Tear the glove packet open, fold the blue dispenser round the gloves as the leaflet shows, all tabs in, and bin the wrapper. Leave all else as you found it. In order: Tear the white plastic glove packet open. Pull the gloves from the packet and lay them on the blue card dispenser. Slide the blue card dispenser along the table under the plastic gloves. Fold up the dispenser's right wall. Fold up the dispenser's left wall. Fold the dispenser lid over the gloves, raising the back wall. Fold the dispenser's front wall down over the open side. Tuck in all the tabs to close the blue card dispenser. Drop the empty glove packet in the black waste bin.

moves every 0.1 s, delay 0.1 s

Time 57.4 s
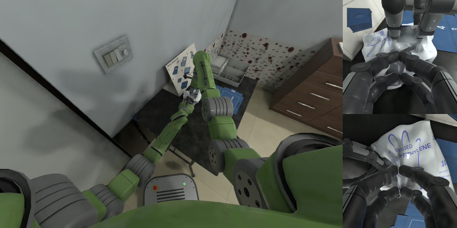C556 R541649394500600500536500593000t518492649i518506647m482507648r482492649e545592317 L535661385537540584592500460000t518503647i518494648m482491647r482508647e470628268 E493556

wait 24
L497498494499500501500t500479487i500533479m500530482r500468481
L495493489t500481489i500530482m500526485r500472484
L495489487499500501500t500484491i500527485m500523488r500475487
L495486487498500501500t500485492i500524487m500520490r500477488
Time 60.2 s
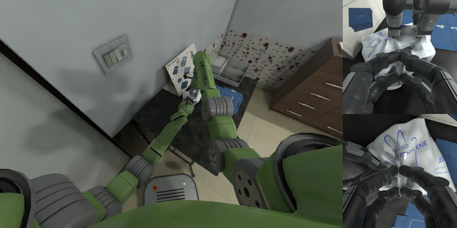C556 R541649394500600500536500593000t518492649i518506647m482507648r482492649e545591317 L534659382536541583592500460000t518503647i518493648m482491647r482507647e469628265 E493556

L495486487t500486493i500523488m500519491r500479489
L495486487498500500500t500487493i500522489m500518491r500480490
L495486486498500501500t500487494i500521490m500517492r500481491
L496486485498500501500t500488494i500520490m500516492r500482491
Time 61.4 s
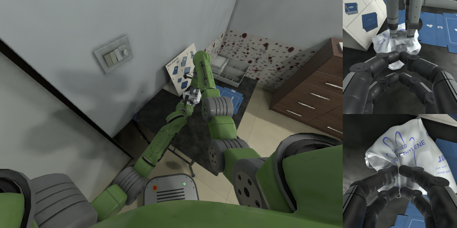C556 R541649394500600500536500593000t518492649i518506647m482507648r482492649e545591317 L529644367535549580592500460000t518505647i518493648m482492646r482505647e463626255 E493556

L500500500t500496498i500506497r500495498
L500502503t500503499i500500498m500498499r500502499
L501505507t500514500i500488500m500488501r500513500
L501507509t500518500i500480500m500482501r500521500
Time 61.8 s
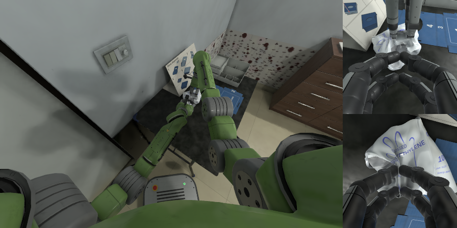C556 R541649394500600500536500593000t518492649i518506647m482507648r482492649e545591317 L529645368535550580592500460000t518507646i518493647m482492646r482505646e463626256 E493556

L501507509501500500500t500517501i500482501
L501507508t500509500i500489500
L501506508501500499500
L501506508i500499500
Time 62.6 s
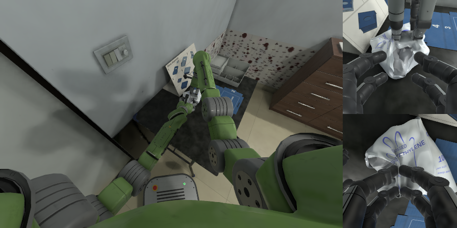C556 R541649394500600500536500593000t518492649i518506647m482507648r482492649e545591317 L531651376535548580592500460038t518527646i518473647m482474647r482526646e466627261 E493556

hold
hold
hold
hold
L501501500501500500500t500498500i500503500m500503500r500498500
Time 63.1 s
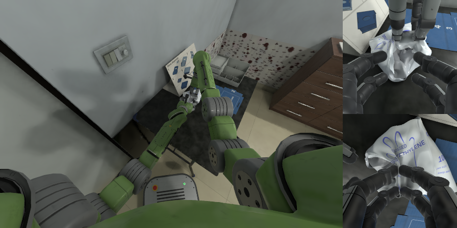C556 R541649394500600500536500593000t518492649i518506647m482507648r482492649e545591317 L531652378535547581592500460036t518526646i518474647m482474647r482526646e467627262 E493556

L503502502502500499500t500496500i500505500m500505500r500496500
L505502503502500499500t500496500i500505500m500505500
L505502503502500499500t500496500i500505500m500505500r500496500
L504502503503500499500t500496500i500505500m500505500r500496500
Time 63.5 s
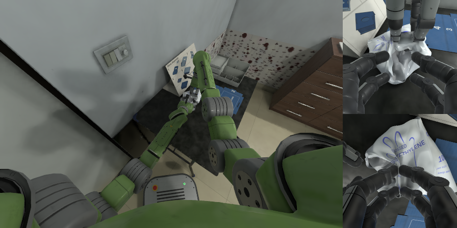C556 R541649394500600500536500593000t518492649i518506647m482507648r482492649e545591317 L532653379536546582592500460029t518522646i518478647m482478647r482523646e467627263 E493556

L504503503t500496500i500505500m500505500r500496500
L504503503502500499500t500496500i500505500m500505500r500496500
L505502503502500499500t500496500i500506500m500505500r500496500
L504503504t500496500i500506500m500505500r500496500
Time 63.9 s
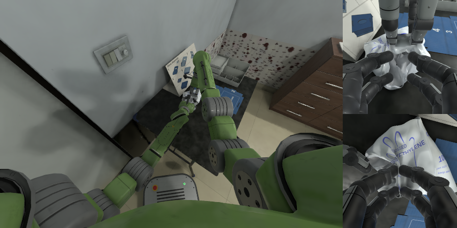C556 R541649394500600500536500593000t518492649i518506647m482507648r482492649e545591317 L535655381536542583592500460016t518517646i518484647m482484647r482518646e469628265 E493556

L503503505501500499500t500496501m500505500r500496501
L502504505t500496501r500496501
L502503506t500496500r500495500
L502504506t500497498i500505498m500505498r500496498
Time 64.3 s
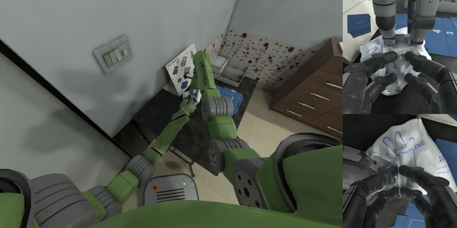C556 R541649394500600500536500593000t518492649i518506647m482507648r482492649e545591317 L536656383536541584592500460007t518512647i518489647m482489647r482514647e470627267 E493556

L502504506t500499500i500501500m500501500r500497500
L501505504m500499500r500499500
L500506503m500498501
L500507502i500499500
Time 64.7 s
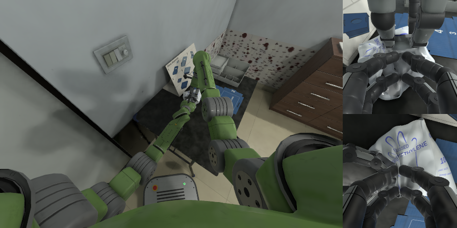C556 R541649394500600500536500593000t518492649i518506647m482507648r482492649e545591317 L537659386536541584592500460003t518510647i518491646m482491646r482510647e472627269 E493556

L500507501
L500505500m500499500
L499504498r500499500
L497503494499500501500
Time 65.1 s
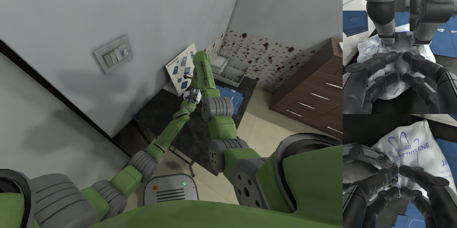C556 R541649394500600500536500593000t518492649i518506647m482507648r482492649e545592317 L538661387537540584592500460004t518510647i518490646m482490646r482511647e472627271 E493556

L495503489
L494503487498500501500
L494503486
L495503486498500501500r500499500
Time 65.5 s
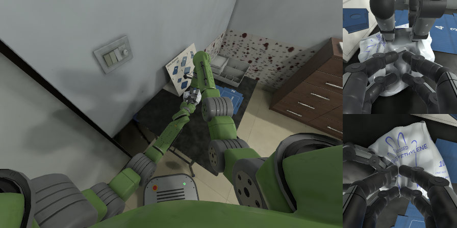C556 R541650394500600500536500593000t518492649i518506647m482507648r482492649e545592317 L537661384536542583592500460004t518510647i518490646m482489647r482510647e471628268 E493556

L495502487498500501500m500501500
L494502487498500501500
L494503487498500501500
L494503486498500501500
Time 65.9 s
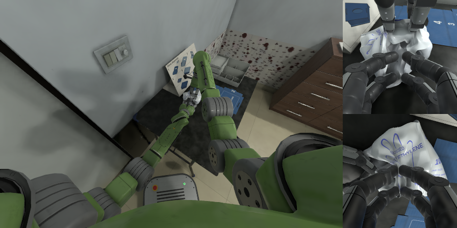C556 R541649394500600500536500593000t518492649i518506647m482507648r482492649e545592317 L535661379536544582592500460004t518510647i518490646m482489647r482510647e469629264 E493556

L494502486498500501500
L494502486498500501500m500502500
L495500489m500501500
L497499493499500500500
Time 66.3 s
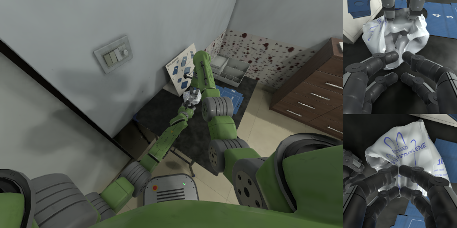C556 R541649394500600500536500593000t518492649i518506647m482507648r482492649e545591317 L533662374535546581592500460004t518510647i518490646m482490647r482510647e466630260 E493556

hold
Lm500499500
hold
L500498500
L501494502501500500500r500501500
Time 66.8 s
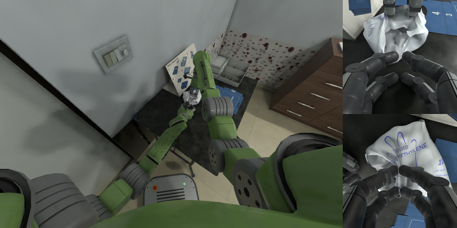C556 R541649394500600500536500593000t518492649i518506647m482507648r482492649e545591317 L532662372535547581592500460004t518510647i518490646m482490647r482510647e465630259 E493556

L503490505
L504489507502500499500
L504490509
L504494511502500499500
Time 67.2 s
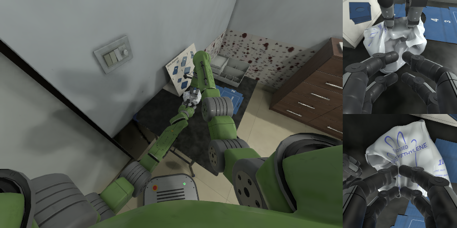C556 R541649394500600500536500593000t518492649i518506647m482507648r482492649e545591317 L534658375536545582592500460004t518510647i518490646m482490647r482510647e466629260 E493556

L505496513503500499500
L505499513503500499500
L505500512502500499500
L503502509502500499500
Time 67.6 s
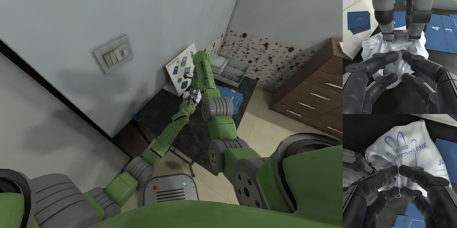C556 R541649394500600500536500593000t518492649i518506647m482507648r482492649e545591317 L536657381536542583592500460004t518510647i518490646m482490647r482510647e469628265 E493556

L503503508
L503503507
L502503507
L502505505
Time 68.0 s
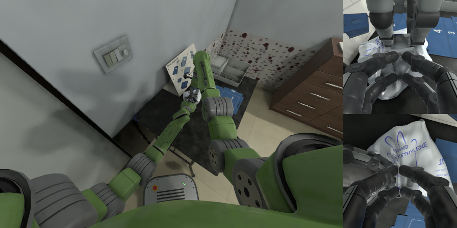C556 R541649394500600500536500593000t518492649i518506647m482507648r482492649e545591317 L538658385537541584592500460004t518510647i518490646m482490647r482510647e471627268 E493556

L502505504
hold
Lr500499500
hold
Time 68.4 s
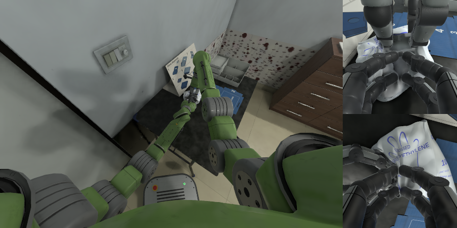C556 R541649394500600500536500593000t518492649i518506647m482507648r482492649e545592317 L538660387537541584592500460004t518510647i518490646m482490647r482511647e473627271 E493556

L499500499
Lt500502499i500497500m500498499r500502499
Lt500508499i500492500m500492499r500508499
L498500500t500513500i500487500m500485500r500515499
Lm500484500r500516500
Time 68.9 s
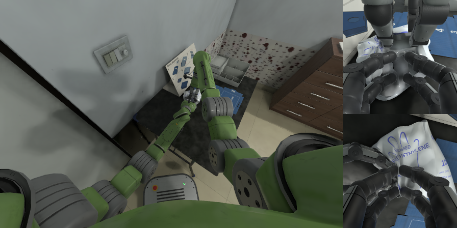C556 R541649394500600500536500593000t518492649i518506647m482507648r482492649e545592317 L538660387537541584592500460014t518515646i518486646m482486646r482514646e473627271 E493556

L498499500t500505500m500487500r500513500
L497499500m500491500r500509500
hold
L498499500t500497499i500504499m500502500r500499500
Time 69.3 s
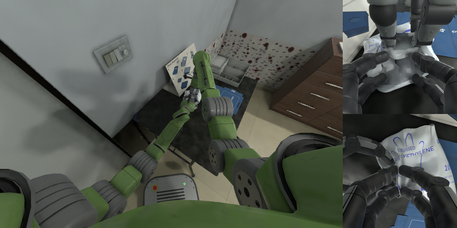C556 R541649394500600500536500593000t518492649i518506647m482507648r482492649e545592317 L537660388537541584592500460030t518523646i518477646m482473646r482527645e472627271 E493556

L498499500t500492498i500512497m500512498r500489499
L498500500t500486495i500520493m500521494r500479495
L498501500t500486495i500520492m500521493r500479493
L499502499t500509503i500489503m500494503r500506503
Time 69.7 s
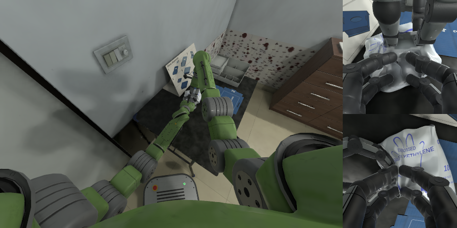C556 R541649394500600500536500593000t518492649i518506647m482507648r482492649e545591317 L537661388537541584592500460003t518511643i518492642m482487642r482513643e472627271 E493556

L499503499i500482506m500486505r500514505
Lm500484505r500516505
L499502499m500488504r500510503
Lm500489503r500507502
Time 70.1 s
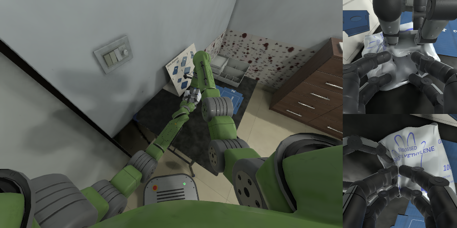C556 R541649394500600500536500593000t518492649i518506647m482507648r482492649e545592317 L537661388537540584592500460028t518523647i518479646m482480645r482522646e472627271 E493556

hold
Lm500492502
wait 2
R500496500 L497502499497499495500
R500494500 L496501500495498490500r500502500
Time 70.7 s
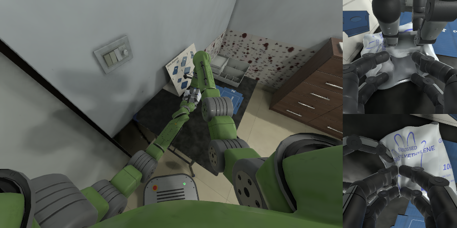C556 R541649395500600500536500593000t518492649i518506647m482507648r482492649e545591317 L537661388537540584592497460030t518523647i518478646m482475647r482526648e472627271 E493556

R500493500 L496501500495498488500m500495501
R500492501 L496502500495497489500r500500499
L497503500496494492500m500497501r500497500
L499504500497490496500i500497501m500497500r500497500
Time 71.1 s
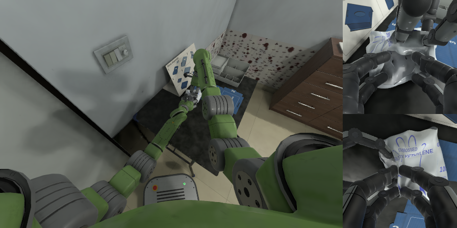C556 R542647395500600500536500593000t518492649i518506647m482507648r482492649e545590318 L536660389540539583592482465028t518523647i518480646m482474648r482526647e471627271 E493556

L500505500498487499500i500496501m500498500r500497500
L500505500499486500500i500495502
L500505500500486502500m500498500
R500498499 L500505500500487503500i500494501m500499500r500499499
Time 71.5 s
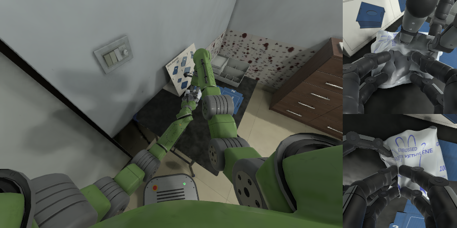C556 R542647395500600500536500593000t518492649i518506647m482507648r482492649e545590318 L536660390525540588596480482027t518523647i518480646m482475647r482523647e475627272 E493556

L500505499500491506500i500494501
L501505498500496510500i500493501
L501506498500498512500m500499500
L500506498500498511500r500499500
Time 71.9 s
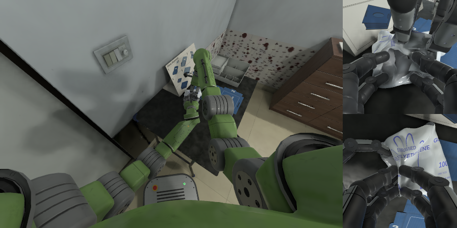C556 R542647395500600500536500593000t518492649i518506647m482507648r482492649e545590318 L537660390511540591599491492031t518523647i518477647m482476647r482523646e480626274 E493556

L499505499500499507500
Lm500499501
Lm500500501
Li500499501r500499501
hold
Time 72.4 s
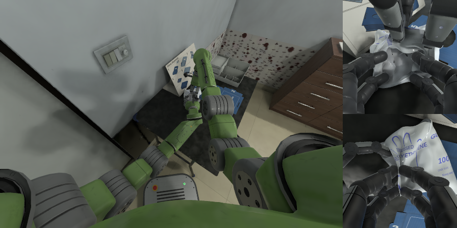C556 R542647395500600500536500593000t518492649i518506647m482507648r482492649e545590318 L537661390507540591600499493033t518523647i518475647m482477647r482523646e483625275 E493556

Li500500501
hold
R500499499 L497504496499502501500i500500499m500499500
R499501499 L496504493499505501500
R499502499 L496504491499508500500
R499502498 L495504490499509500500i500499500m500499500r500501500
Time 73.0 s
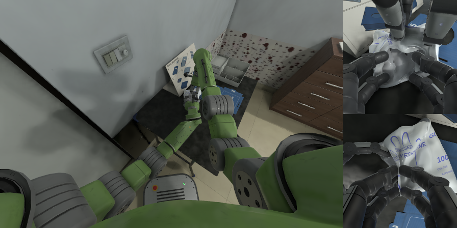C556 R542647395500600500536500593000t518492649i518506647m482507648r482492649e545590318 L537661389510541591599500489031t518523647i518476647m482477647r482522647e481626274 E493556

R499502498 L495504489499509500500i500500501
R500503499 L495503489499509500500i500501501
R500503499 L495504490498509500500i500501500
R499502499 L496504491498509500500
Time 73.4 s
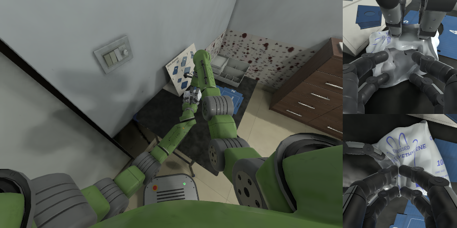C556 R542649395500600500536500593000t518492649i518506647m482507648r482492649e545591318 L536661385522542588597500476031t518523647i518476647m482477647r482523647e475628269 E493556

R499502499 L496504490499509500500
R499502499 L495504490499509500500
R499501499 L496503492499507500500m500500499
hold
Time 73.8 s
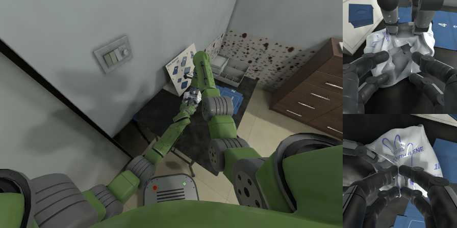C556 R542650395500600500536500593000t518492649i518506647m482507648r482492649e545591318 L535661382534543584593500463030t518523647i518477647m482477647r482523647e470629266 E493556

R500499499
hold
Lm500500501
hold
hold
